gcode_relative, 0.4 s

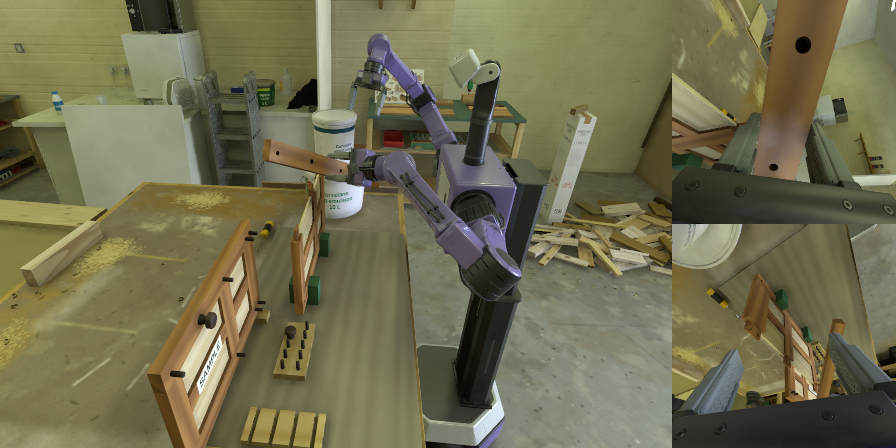R 405 -200 500, 20 35 -91, -93 36 -7, 94. L 474 175 435, 85 -48 -21, -7 -50 87, 50. Base. Camera 358 1207 866, 9 -86 -51, -99 -10 0

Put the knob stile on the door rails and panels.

T1 G91 G1 X0.0 Y0.0 Z0.0 A0.0 B0.0 C0.0 S94.0
T2 G91 G1 X25.1 Y-22.6 Z-4.2 A-11.2 B-0.1 C11.7 S39.6
